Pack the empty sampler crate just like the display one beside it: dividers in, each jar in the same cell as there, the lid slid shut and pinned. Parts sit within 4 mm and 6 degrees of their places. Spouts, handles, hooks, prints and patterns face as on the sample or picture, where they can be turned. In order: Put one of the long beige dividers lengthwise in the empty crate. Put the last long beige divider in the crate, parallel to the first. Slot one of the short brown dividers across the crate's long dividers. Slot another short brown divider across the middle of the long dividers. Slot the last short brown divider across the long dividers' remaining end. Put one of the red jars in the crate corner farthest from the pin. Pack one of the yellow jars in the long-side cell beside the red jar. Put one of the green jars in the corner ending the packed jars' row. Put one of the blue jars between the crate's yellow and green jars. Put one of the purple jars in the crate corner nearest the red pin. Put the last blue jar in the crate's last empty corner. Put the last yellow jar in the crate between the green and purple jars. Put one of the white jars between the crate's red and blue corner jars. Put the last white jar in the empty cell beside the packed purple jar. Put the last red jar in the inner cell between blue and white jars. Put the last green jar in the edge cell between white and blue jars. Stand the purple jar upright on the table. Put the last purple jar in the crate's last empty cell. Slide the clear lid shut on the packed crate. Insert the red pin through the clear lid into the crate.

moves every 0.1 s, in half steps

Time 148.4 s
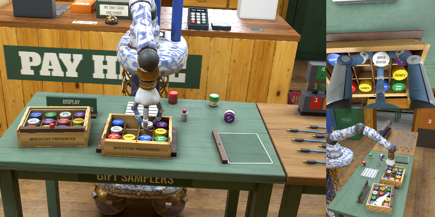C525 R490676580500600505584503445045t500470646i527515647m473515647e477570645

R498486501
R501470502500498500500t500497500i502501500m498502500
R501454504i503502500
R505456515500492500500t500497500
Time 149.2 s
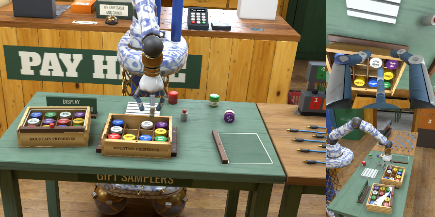C525 R494667592500600505594502467052t500466646i530517647m471517647e477557652

R538498620499434498500
R540498626499430498500t500500501
R540498626501430497500
R539498628501428497500
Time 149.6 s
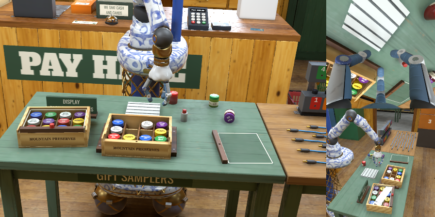C525 R502667618499600503599501515052t500466647i530517647m471517647e477544663

R539500628499428498500
R540500626499430496500
R539500624499432496500
R533500609499440498500
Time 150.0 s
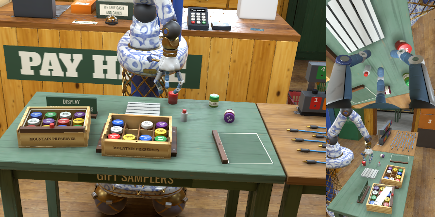C525 R510667644499600500578500562052t500466647i530517647m471517647e481535674

R527502590499450498500
R520502563501464497500
R512502536502480499500
R505502517502490499500
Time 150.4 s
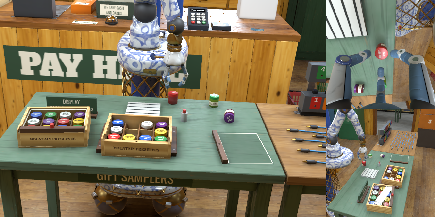C525 R515668659500600500558500581052t500466647i530517647m471517647e485532679

hold
hold
hold
hold
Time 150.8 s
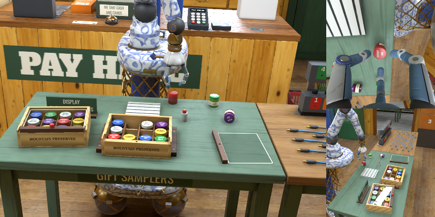C525 R515668659500600500557500582052t500466647i530517647m471517647e485532679

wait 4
R501500497
R503502497
R505510496
R505518496
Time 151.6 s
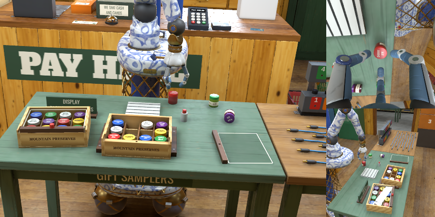C525 R516668659500600500557500582052t500466647i530517647m471517647e486533677

R503526497
R500534500
R500536500
R500532500t500504500i498498500m502498500
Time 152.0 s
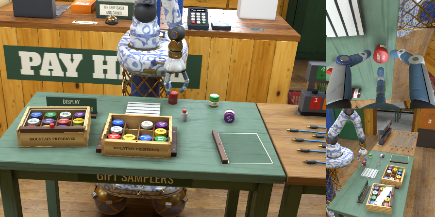C525 R516675658500600500557499582052t500466647i530517647m471517647e491537672

R500520500t500506500i496497500m504497500
R500510500t500506500m504497500
Ri496498500m504498500
Rt500503499i497499499m503499499
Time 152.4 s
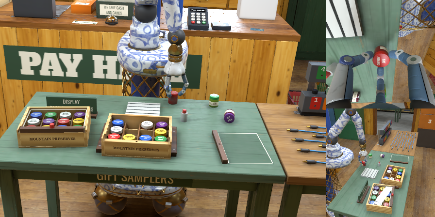C525 R516679658500600500557500582041t500473647i525514647m475514647e494539671

R500500500t500507497i492496497m508496497
Rt500510496i488493495m512493495
R500498500
R500492500t500509497i488493495m512493495
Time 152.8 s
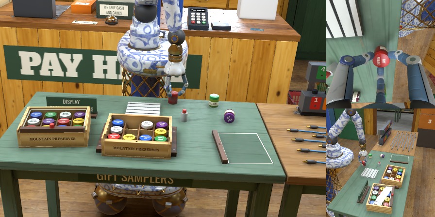C525 R516679658500600500557500582037t500475646i524514646m476514646e494539671

R500482500
R498460494500504500500
R496436487500512500500i488494496
R491418471500528500500
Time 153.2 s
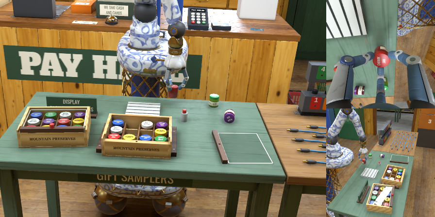C525 R516671657500600500560500580037t500475646i524514646m476514646e487534675

R486414456500544500500
R483432438500560500500t500508497i489494496m511494496
R481456426500572500500
R478480419502578499500
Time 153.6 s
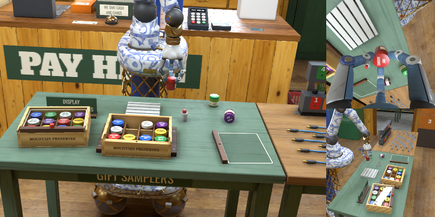C525 R512656643500600500590500543037t500475646i524514646m476514646e480529683

R476494417500580500500
R475500416501580502500t500507498i490495497m510494497
R478500417501580502500
R476500417498580501500
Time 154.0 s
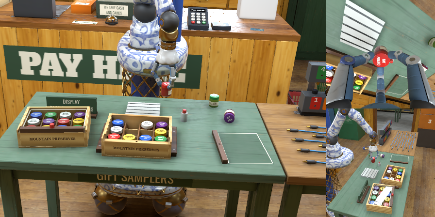C525 R507655625500600501599500485037t500475646i524514646m476514646e480534676

R476498417498580501500t500506498i491496497m509495497
R476498417498580501500t500505498i493496497m507496497
R476500417499580503500t500504499i494497498m506497498
R476500417499580503500
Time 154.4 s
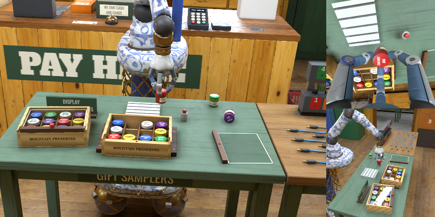C525 R502655610500600500579500438038t500475646i524514646m476514646e482539668

R476500419498580501500t500503499i495498498m505498498
R476500419498580501500
R476500417498580501500
R476500417498580501500
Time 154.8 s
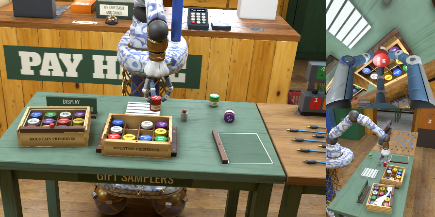C525 R497655593500600500531500405038t500474646i524514646m476514646e484548659

R476500417498580501500t500504499i494497498m506497498
R476502419498580501500
R478504423498576501500m507497498
R481508435498564501500t500504498
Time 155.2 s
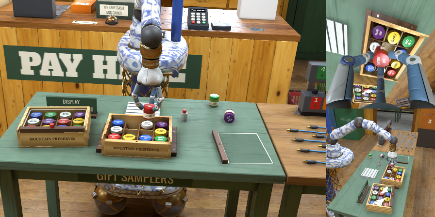C525 R491656574500600500468500405038t500474647i524514646m476514646e487561650

R484510449498550501500m506497498
R489508466498532501500m505497498
R494506481498518501500i493497498m506496498
Rt500506498i492496497m508495497
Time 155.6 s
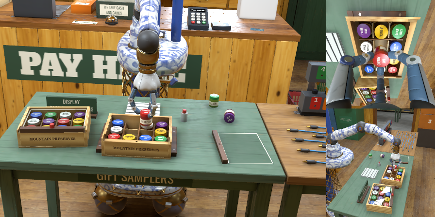C525 R490658568500600500448500414038t500475646i524514646m476514646e487570645

Ri491495497m509495497
hold
hold
Ri491496497m509496497
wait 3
R500500500t500505498i492496497m508496497
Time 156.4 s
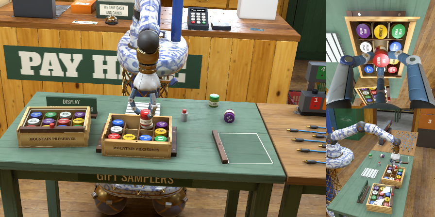C525 R490658568500600500449499414038t500475646i524514646m476514646e487570645

R503510501499502503500
R503522501
R503538503
R501552502
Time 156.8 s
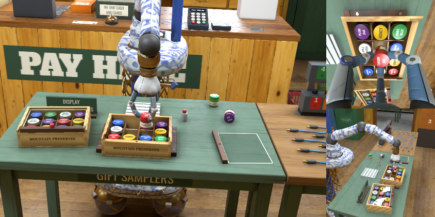C525 R490662568499600499448498415038t500475646i524514646m476514646e488571645

R501556502t500506498i491496497m509496496
R500552500
R500540500
R500528500i490496496m510495496
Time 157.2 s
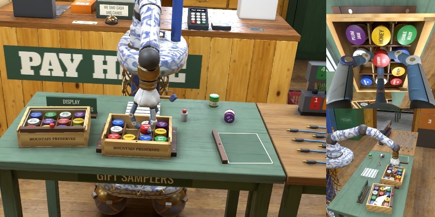C525 R490673568499600499448499415038t500475646i524514646m476514646e488577642

R500516500t500507498i490495496
R500510500t500505498i492496497m508496497
R500506500t500502499i497499499m503499499
Rt500499500i501500500m499500500
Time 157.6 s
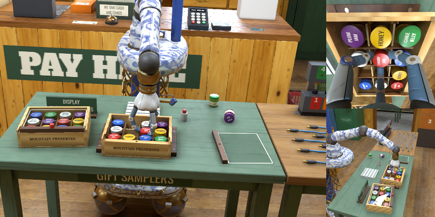C525 R490676568499600499448499415038t500475646i524514646m476514646e488579642

Rt500499500i501501500m499501500
Rt500498500i502501500m499501500
Rt500497500i502501500m498501500
Rt500498500
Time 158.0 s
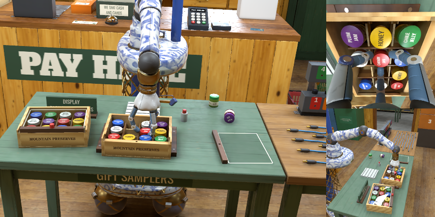C525 R490676568499600499448498415043t500472646i526515646m474515646e488579642

Ri500501500
Rm501500500
R500492500m501500500
R500480500t500498500i501501500m499501500
R501464502t500496500i502501500m497501500
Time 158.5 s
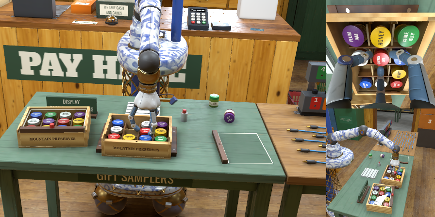C525 R490675568499600499448498415045t500470646i527516646m474516646e488578642

R504454505t500496500i503501500
R514462517500494500500m498501500
R525480534500488500500t500498500
R543492556500482500500
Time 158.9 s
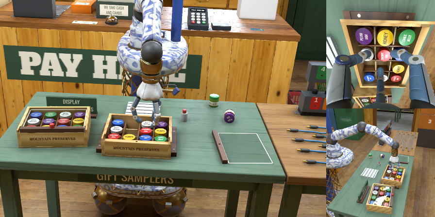C525 R492668570499600499450498413051t500467646i529517646m471517646e490569645

R560496575503476501500
R573498592503470501500
R580498600502466499500
R581498604502464499500
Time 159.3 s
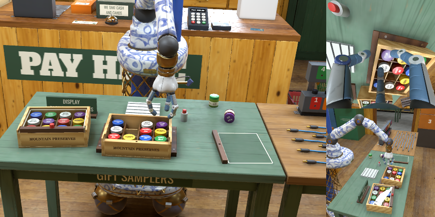C525 R508667589499600498471498404052t500466646i530517646m471517646e496556654

R581498604502464499500
R581500602502464499500
R581498602502464499500
R581498604502466499500
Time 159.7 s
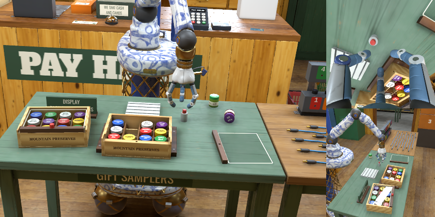C525 R525667611499600498497498400052t500466646i530517646m471517646e503546665

R581498604502466499500
R583500602502464499500
R580500600503464501500
R581500602504466501500
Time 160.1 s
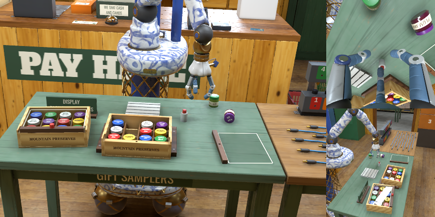C525 R543667633499600499523499403052t500466646i530517646m471517646e511542674

R578498599502466499500
R570500589501470497500
R557502574502476499500
R541502550502482499500
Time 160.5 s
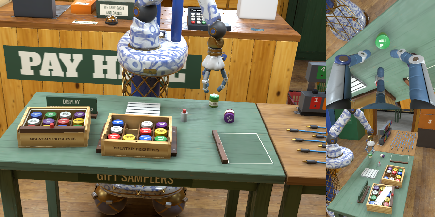C525 R557667652500600499543500410052t500466646i530517646m471517646e518540682

R524502530502490499500
R511500513502496499500
hold
hold
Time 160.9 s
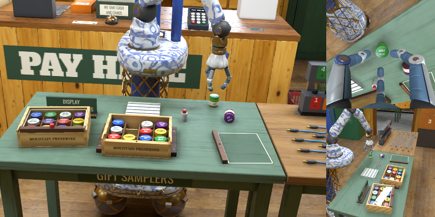C525 R561668656500600500548500412052t500466646i530517646m471517646e520540683

hold
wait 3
R502500499
R503502497
R503510497
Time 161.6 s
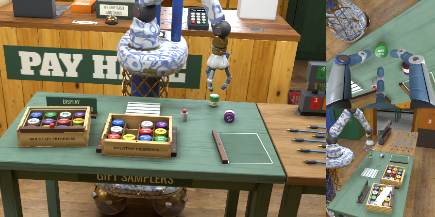C525 R561668656500600500548500412052t500466646i530517646m471517646e520541682

R504518499
R504528499
R502534499
R500534500
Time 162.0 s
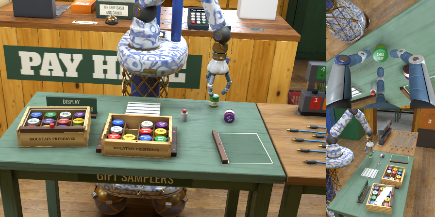C525 R562674655500600500547501412052t500466646i530517646m471517646e523544680

R500530500t500502500i498499500m502499500
R498522501t500504500i496498500m504498500
R498512501
Rt500504500i496498500m503498500
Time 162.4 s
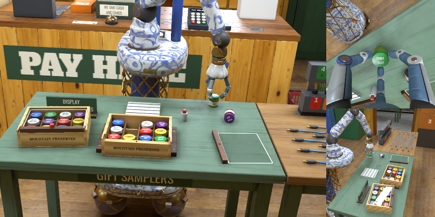C525 R562678655500600500548500412046t500469646i527515646m474515646e525547679

R500500500t500504500i496498500m503498500
Rt500500501i499500500m501500500
Rt500505498i492496497m508495497
R500498500t500512495i485491493m516491493
R500492500t500516494i480489491m520489491
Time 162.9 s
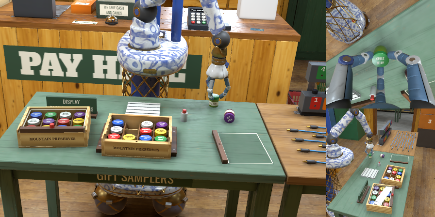C525 R562678655500600500548500412037t500473646i523513645m477513645e525547679

R497482499i482489491
R492458494500498500500
R485436486500496500500t500513495i483490492m518490492
R468422470500494500500i483491492m517490492
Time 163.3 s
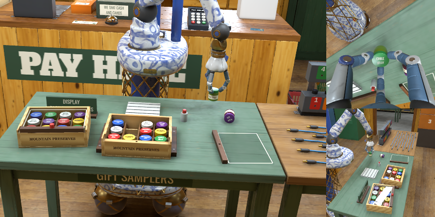C525 R560670654500600500549500413037t500473646i523513645m477513645e520542681

R445422452500492500500t500512495i484492493m516491493
R424442434502488499500
R412466421502484499500
R406486415502484499500t500511496m516491493
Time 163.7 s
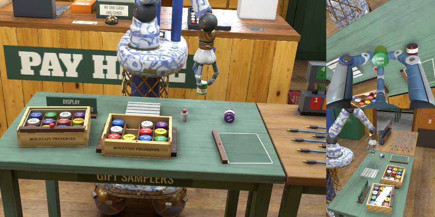C525 R546658641501600501556500417037t500473646i523513645m477513646e506536680

R401496412502484499500
R401500412502482499500
R403500411502482499500
R403500413500484500500
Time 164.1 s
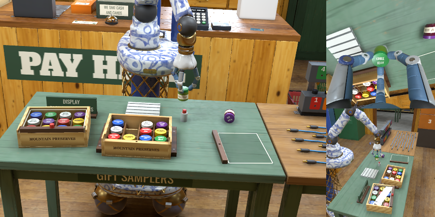C525 R525657622501600503566501425037t500473646i523513645m477513646e494538671

R403500413500484500500
R401500414500482500500
R401500412500482500500i485492494m515492493
R401500412500484500500
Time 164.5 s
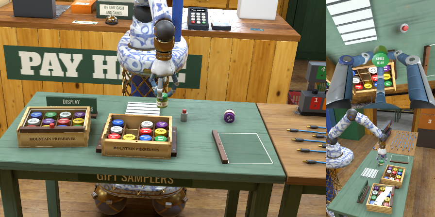C525 R501658602501600504576502435037t500473646i523513646m477513646e483544662

R403500413500484500500
R409500418500484500500
R415500424500486500500
R433500440499488498500t500510496
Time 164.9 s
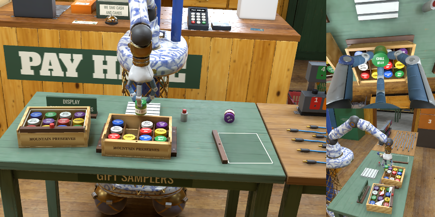C525 R482658585501600505583502444037t500473646i523513646m477513646e473555654

R453500456499492498500
R474498477498496501500i485493494
R491498490
R497498497
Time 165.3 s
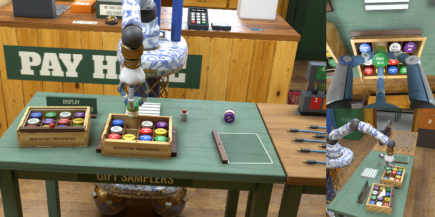C525 R477657581501600505584502446037t500473646i523513646m477513646e470560651

hold
hold
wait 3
R500502500
R499514503
